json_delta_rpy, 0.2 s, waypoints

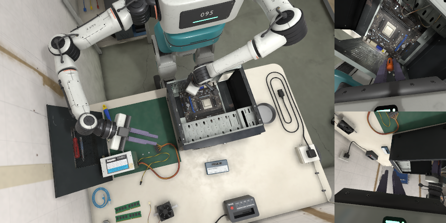R 531 -305 1020, 36 77 -53, -91 42 0, 16. L 301 -57 851, -17 1 -98, 68 -72 -13, 20. Base. Camera 608 -260 1802, -22 5 -97, 25 97 -1

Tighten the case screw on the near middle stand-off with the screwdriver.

{"right": {"position": {"x": -0.1, "y": -0.1, "z": -0.4}}, "left": {"position": {"x": 2.4, "y": 3.1, "z": -2.0}, "rotation": {"roll": -1.5, "pitch": -0.1, "yaw": -4.7}, "grip": 0.00}, "base": {"forward": 0.0, "left": -0.1, "turn_left": 0.0}}
